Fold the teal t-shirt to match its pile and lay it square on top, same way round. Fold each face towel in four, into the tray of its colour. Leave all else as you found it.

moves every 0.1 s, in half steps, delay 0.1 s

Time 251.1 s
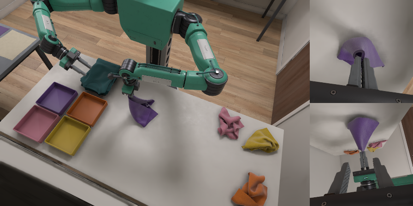C560 R419692408580551469537500593043e340666512 L474710384500600500529500596003e566653370

R518468476492500483500 L489432488500506500500e487468502
R518470476492500483500 L491434489500506500500e489468503
R518470476492500483500 L491432489500506500500
R518470476492500483500 L491434489
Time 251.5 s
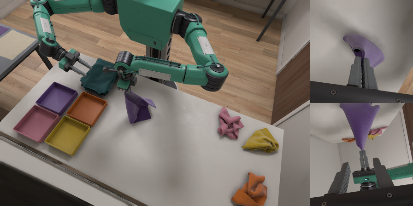C560 R422685402586537466536500593043e340669508 L471694381500600500533500594003e564646370

R518470476492502483500 L491434489500506500500
R518470476492502483500 L491434489
R517470478494500484500e506514473 L491434489500506500500
R518470476494500484497e506514473 L491434489
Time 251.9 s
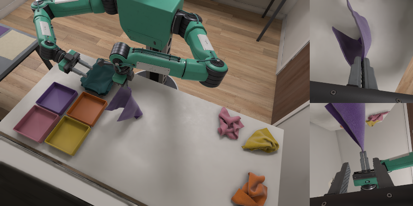C560 R425680398590527465537500593043e341672504 L469682378500600500536500593003e561640371

R518470476492500483500e505514475 L491434489500504500500
R517472478492500483500e508522473 L491434489498506499500
R515470477492500483500e508520473 L490434491
R515470477494500484500e508520473 L490438491499504502500
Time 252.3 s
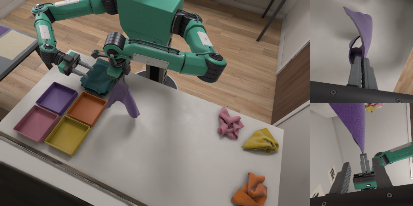C560 R428674392592514464537500593040e343675498 L466668376501600500539500592003e557633373

R512482487497500491500 L495462494
R506492495 L501484498500502500500
hold
hold
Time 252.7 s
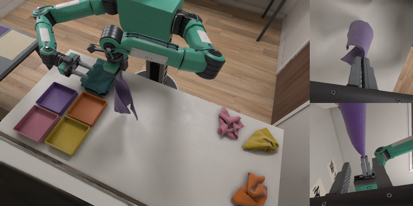C560 R429672390593509464537500593040e343677496 L466663375500600500540500592003e556632374

hold
hold
R504498501 L504500501
R506498502
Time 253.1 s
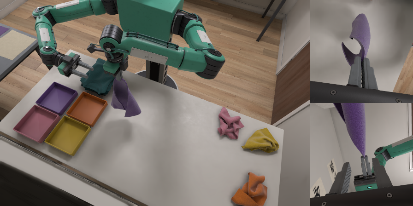C560 R429672390593509463537500593040e343677496 L466663375500600500540500592003e556632374

L504500501
hold
hold
hold
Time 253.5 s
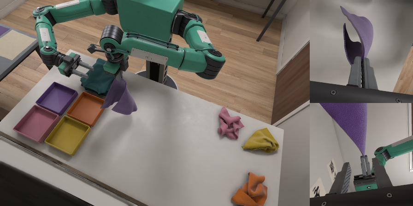C560 R429672390593509463537500593040e343677496 L466664375500600500540500592003e556632374

hold
B500502500
B500508500
B500518500
